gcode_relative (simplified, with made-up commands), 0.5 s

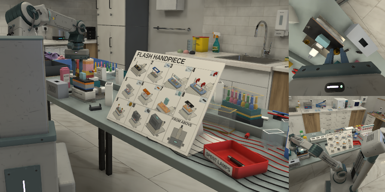R 575 -235 118, 0 1 -100, 37 93 1, 20. Base. Camera -893 -51 384, 91 -34 -25, -34 -94 2

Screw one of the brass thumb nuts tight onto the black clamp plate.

G91 G1 X-0.1 Y-0.1 Z2.9 A-0.2 B-0.3 C-1.7 S32.3
